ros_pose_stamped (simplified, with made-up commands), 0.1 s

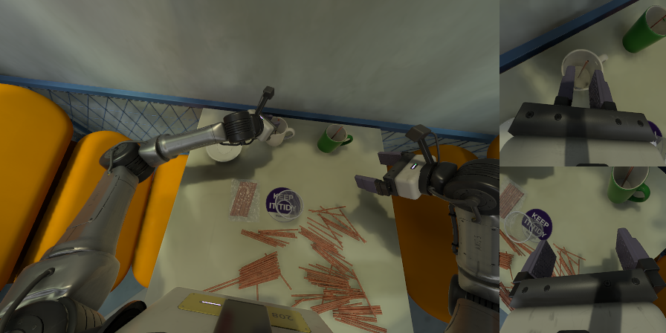R 412 -293 208, 40 46 -79, 75 -66 -2, 94. L 572 -15 137, 60 -52 -61, -65 -76 0, 25. Camera 215 9 622, 36 5 -93, 14 -99 0
right_pose: {position: {x: 0.4119, y: -0.2934, z: 0.2085}, orientation: {x: -0.865, y: -0.385, z: -0.290, w: 0.138}}
right_gripper: {position: 0.0940}
left_pose: {position: {x: 0.5718, y: -0.0152, z: 0.1367}, orientation: {x: 0.841, y: -0.312, z: 0.415, w: 0.155}}
left_gripper: {position: 0.0251}

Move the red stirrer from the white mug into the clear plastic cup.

right_pose: {position: {x: 0.4122, y: -0.2940, z: 0.2088}, orientation: {x: -0.865, y: -0.386, z: -0.290, w: 0.138}}
left_pose: {position: {x: 0.5843, y: -0.0311, z: 0.1338}, orientation: {x: 0.840, y: -0.312, z: 0.415, w: 0.155}}
left_gripper: {position: 0.0234}
